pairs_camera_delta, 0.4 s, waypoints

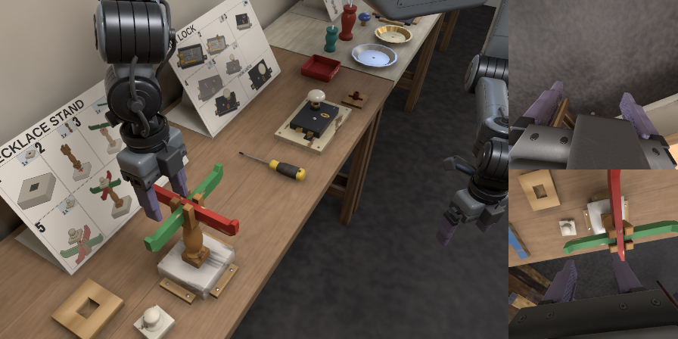R -146 51 710, 8 75 65, 53 -59 61, 55. L 452 133 924, 0 71 70, -95 23 -23, 94. Base. Camera 1580, 0 -71 -70

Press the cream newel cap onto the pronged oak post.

R: position x=-77 y=+39 z=+25 rotation rx=-5.8 ry=+7.4 rz=-3.7 grip=+33 | L: position x=+0 y=+0 z=+0 | base forward=+0 left=+0 turn_left=+0.0
